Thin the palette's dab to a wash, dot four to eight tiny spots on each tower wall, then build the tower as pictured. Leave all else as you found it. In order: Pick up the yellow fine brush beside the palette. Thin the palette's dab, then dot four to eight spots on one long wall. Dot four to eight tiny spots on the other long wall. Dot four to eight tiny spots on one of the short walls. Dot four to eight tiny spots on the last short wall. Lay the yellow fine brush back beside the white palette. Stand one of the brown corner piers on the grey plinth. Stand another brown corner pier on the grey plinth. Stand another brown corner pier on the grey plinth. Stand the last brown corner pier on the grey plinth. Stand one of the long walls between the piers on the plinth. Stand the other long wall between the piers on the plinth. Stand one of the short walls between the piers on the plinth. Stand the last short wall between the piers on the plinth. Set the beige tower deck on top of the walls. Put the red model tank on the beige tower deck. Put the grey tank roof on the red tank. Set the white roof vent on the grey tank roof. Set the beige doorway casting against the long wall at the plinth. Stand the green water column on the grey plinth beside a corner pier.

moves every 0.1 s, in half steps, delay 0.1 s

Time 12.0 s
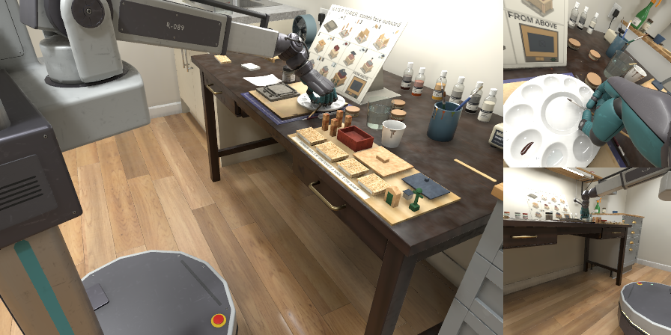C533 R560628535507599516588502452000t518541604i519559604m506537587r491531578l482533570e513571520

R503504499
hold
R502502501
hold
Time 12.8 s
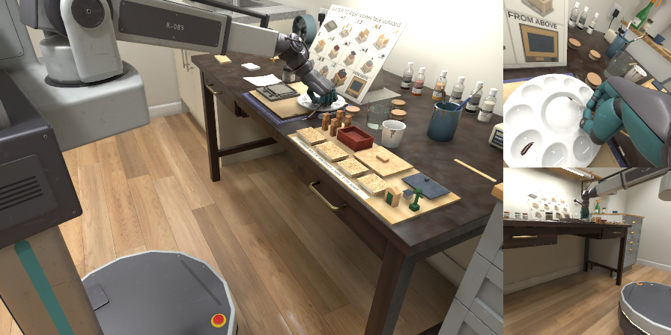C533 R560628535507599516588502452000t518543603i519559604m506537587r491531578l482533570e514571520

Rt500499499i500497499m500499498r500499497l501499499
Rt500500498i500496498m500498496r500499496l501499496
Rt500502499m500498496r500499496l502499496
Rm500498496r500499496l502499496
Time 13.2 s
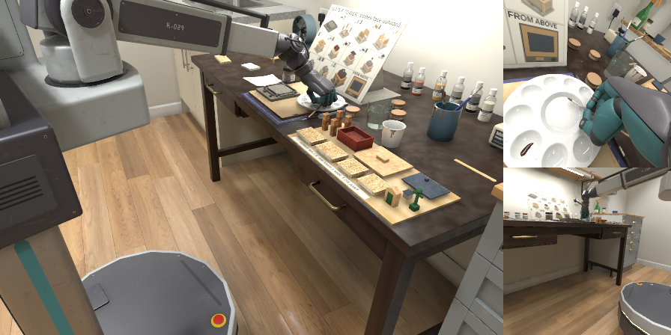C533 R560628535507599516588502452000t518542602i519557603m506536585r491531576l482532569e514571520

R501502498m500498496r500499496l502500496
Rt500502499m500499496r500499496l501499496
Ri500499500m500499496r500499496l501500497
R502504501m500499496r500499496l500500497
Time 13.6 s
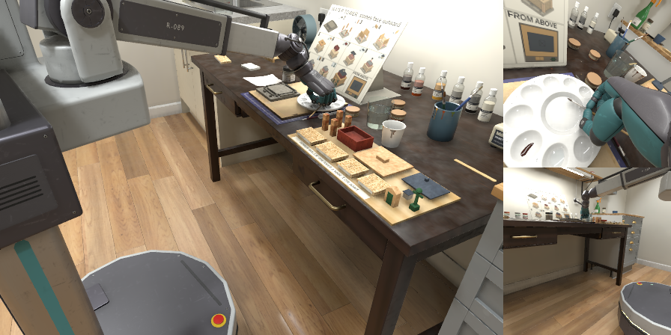C533 R560628535507599516588502452000t518542602i519556602m506533580r492530572l483531563e514571520

Rm500499496r500499496
R502502501m500499496r500500496l500500498
hold
hold
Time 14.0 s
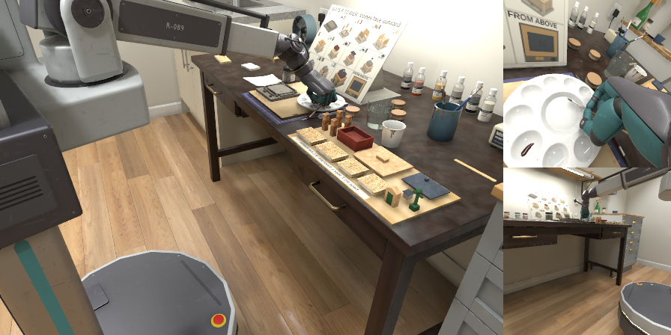C533 R560628535507599516588502452000t518542602i519556602m507533575r492529568l483531560e514571520

Rm500500498r500500497
hold
hold
R502498501
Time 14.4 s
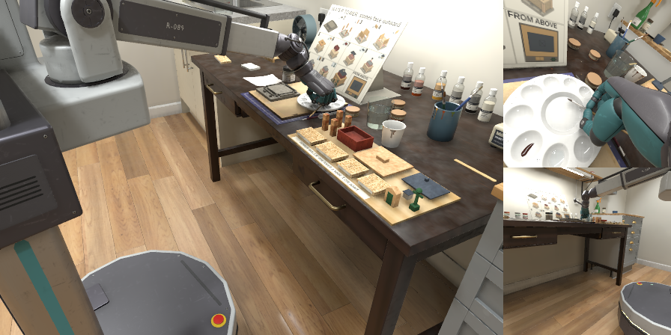C533 R560628535507599516588502452000t518542602i519556602m507532573r492529566l483531558e514571520

R502496501
R503492499r500501498
R501488498
R500486500500498500500i500499500m500500501r500501499l501500502
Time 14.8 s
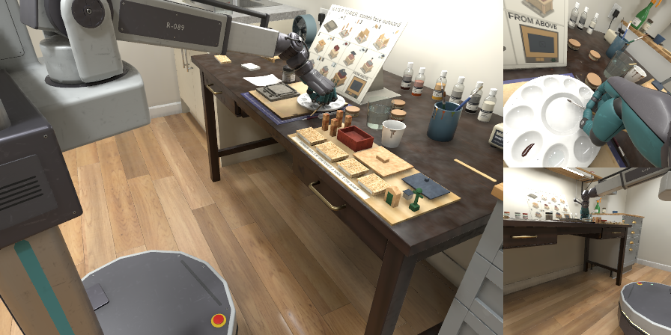C533 R560627535507599516588502452000t518542602i519556603m507532572r492529566l483531558e514571520

R499486502496494498500t500501500i500500501m500501503r499500501l501500503
R498484504490486498500m500501504r499500502l501500504
R495480507481478499500i500499500m500501504r499500502
R492478510472466499500i500499499r500500501l500501503
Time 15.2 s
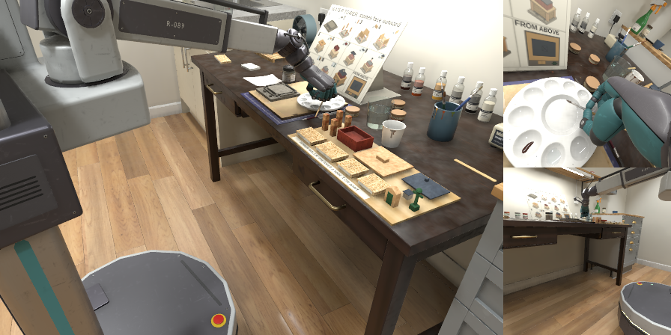C533 R559624535507599513590500456000t518543603i519557604m507533575r492529568l483530560e513568520

R489480511464456498500i500499499m500500502r500500501
R486482512460452496500i500499499
R492490510473466497500t500501499i500498499m500501500r500500499l501500501
Rt500502499m500500499r500500498l501500500
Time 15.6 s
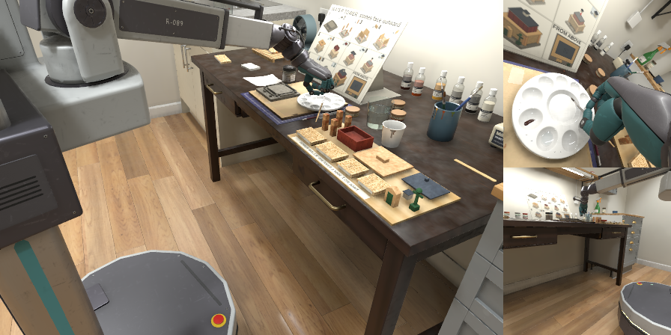C533 R557619537508599491598491485000t518543603i519556603m507533578r492529570l482531562e509566523

Rm500500498r500500497l501500499
R503500499500500500500t500501500m500499497r500500496l501500498
Ri500500499m500500499r500500498l501500500
R500500500m500500501r499500500l501500502
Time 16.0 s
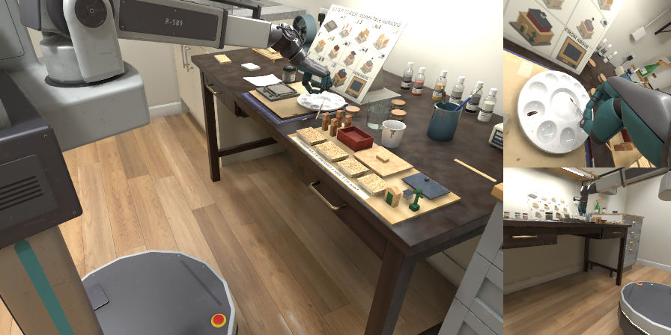C533 R557619537509599486599490492000t518543602i519556603m507533576r492530568l483531561e508566524

Ri500499500m500500502
Rt500502499i500498499m500500502
Rm500500499r500500498l501500500
Rt501500500i500499500r500500497
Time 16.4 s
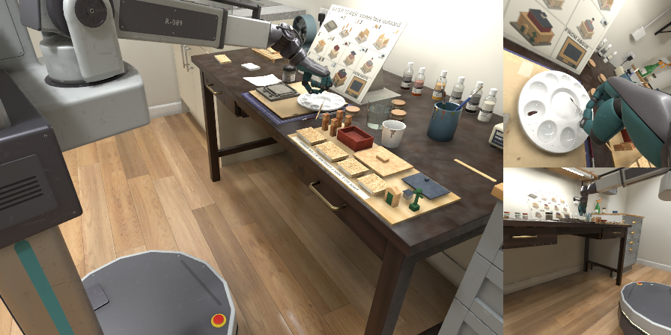C533 R556619537509599486599490492000t518543603i519556603m507533577r492530569l483531562e508566524

Rt501500500m500500499r500500498l501500500
Rm500500501r499500500l501501502
Rm500500502r500500501
Rt500502499i501498499
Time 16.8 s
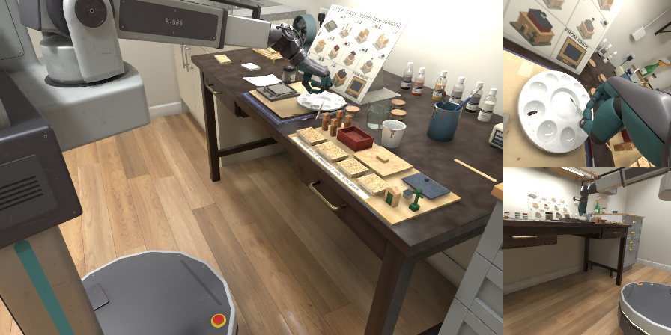C533 R556619537509599486599490492000t518543603i519556603m507533576r492529569l483531561e508566524

Ri501498498m500500499r500500497l501500500
Rm500500497l501500498
Rt500501500i500499500m500500499l501500499
Rm500500501r500500499l501500501
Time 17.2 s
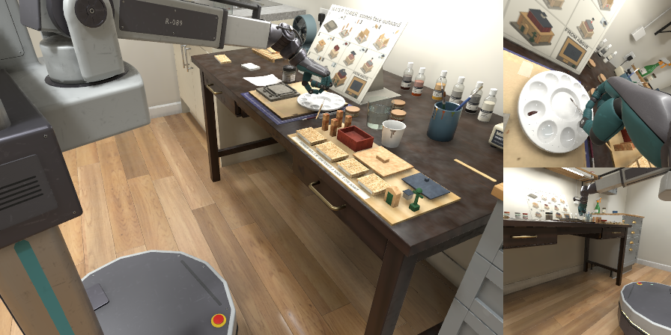C533 R556619537509599486599490492000t518543603i520555602m507533576r492530569l483531561e508566524

Rr500500501l501500502
Ri500499499m500500502l501500503
hold
hold
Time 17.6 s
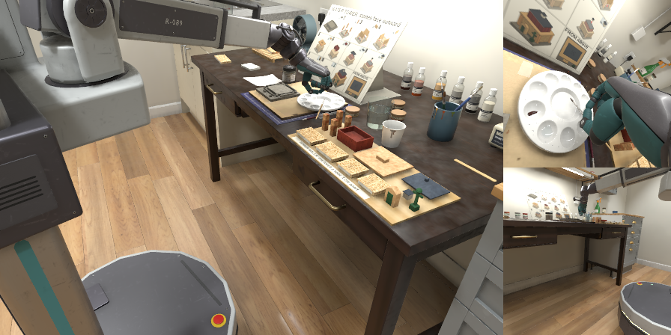C533 R556619537509599486599490492000t518543603i520555603m507533577r492530569l483531562e508566524

hold
hold
hold
hold
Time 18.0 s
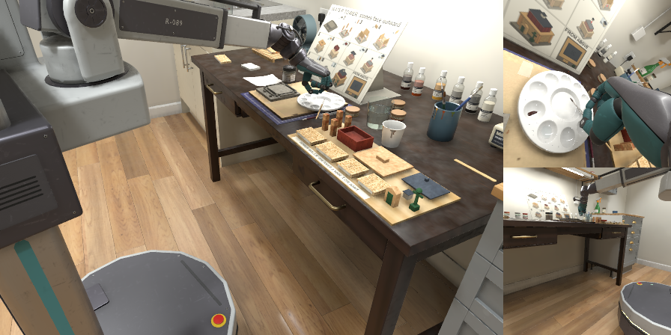C533 R556619537509599486599490492000t518543603i520556603m507533578r492530570l483531563e508566524

Rm500501501
R503500499r499500500
R504498495506504502500t500498500i500501500m500501503r499500502l500500502
R508498492512508503500t500493501i499505501m499501505r499500504l500501505
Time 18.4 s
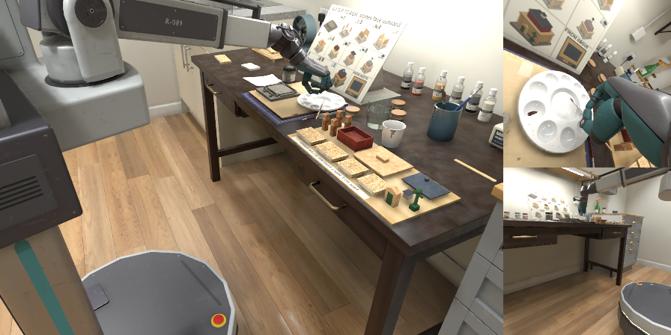C533 R556619537509599486599490492000t518543603i520556603m507534578r492530570l483531563e508566524

R510496487521514502500t499490501i498507501m499502508r500500505l500501505
R511494483528520505500t500491502m500501503r500501503l500502504
R512492481532522507500t500495501m500501503r500501503l500501504
R512492481531520504500t500498500i500501501m500501502
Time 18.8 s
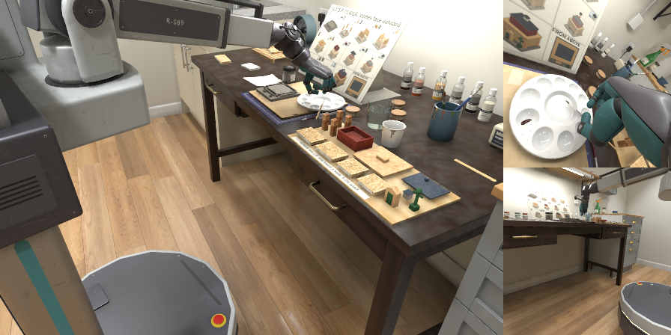C533 R558618535506600499598494481000t517534604i518562604m506535585r492530576l482532567e510564519

R508496486523516503500r500501501
R506498490514510502500
hold
R503500499502502501500
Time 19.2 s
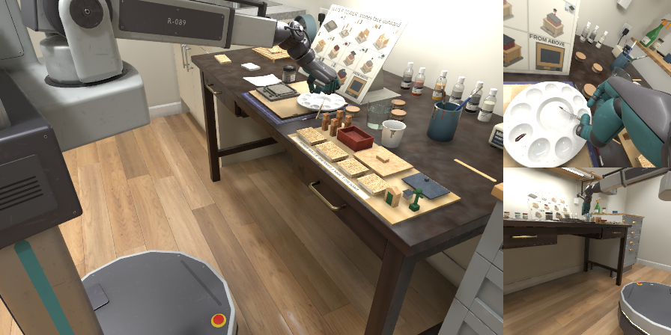C533 R560617533504599516595501469002t518532604i518563605m506536587r492531578l482532570e512562513

hold
hold
hold
R502506501
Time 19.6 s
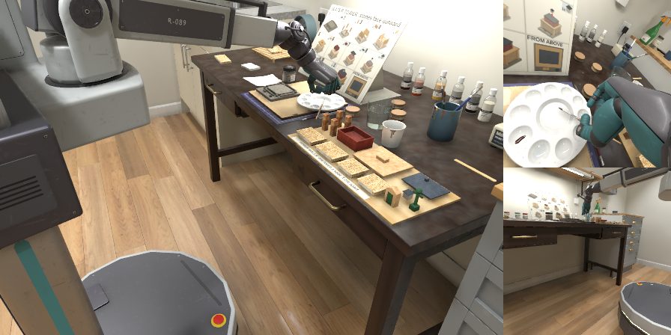C533 R560617533504598517595502469002t518532604i518563605m506536587r492531578l482532570e513562512

R501514503
R502526505
R503534508
R503534508
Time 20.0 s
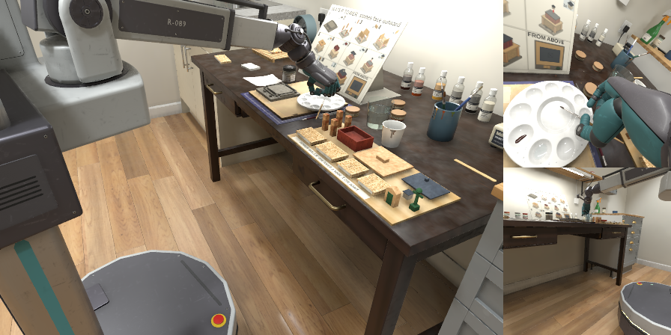C533 R560620533504599517595502469002t518532604i518563605m506536587r492531578l482532570e513564513

R502530505
R501522503
R502512501
hold
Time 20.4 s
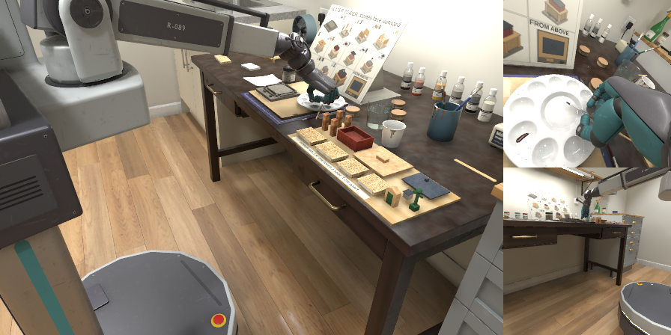C533 R560626535504599517595501469002t518532604i518563605m506536587r492531578l482532570e513570514

hold
hold
hold
R500502500
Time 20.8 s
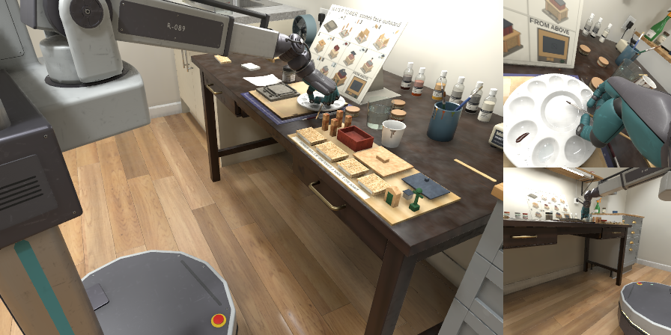C533 R560627535504598517595501469002t518532604i518563605m506536587r492531578l482532570e514570514

hold
R502502501
R502502501
R502504501
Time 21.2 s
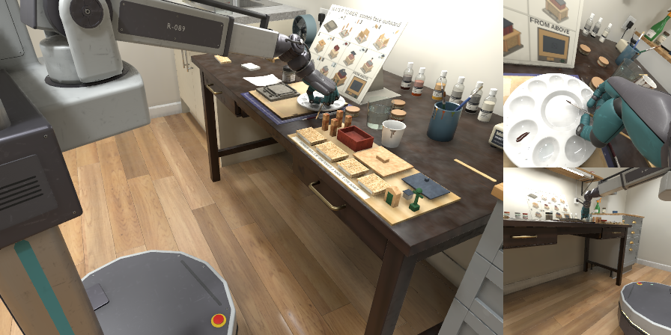C533 R560627535504598517595501469002t518532604i518563605m506536587r492531578l482532570e513570514

hold
hold
hold
hold
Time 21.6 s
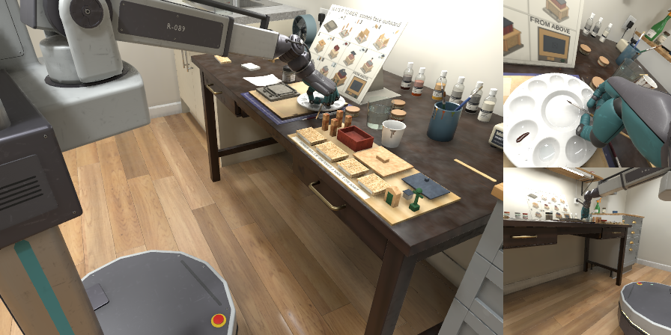C533 R560627535504598517595501469002t518532604i518563605m506536587r492531578l482532570e514571515

hold
hold
R500502500
R500504500i499501500
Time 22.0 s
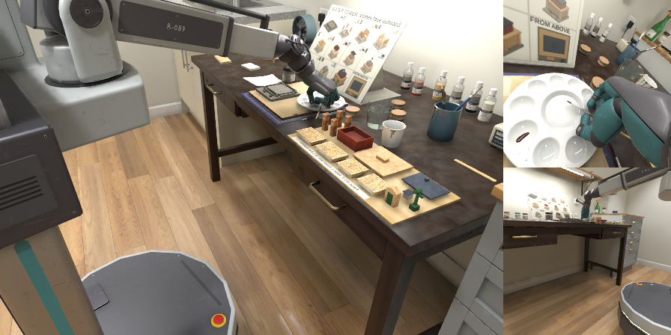C533 R560627535504598517595501469002t518532604i518563605m506536587r492531578l482532570e513571515

hold
hold
R503502499
hold
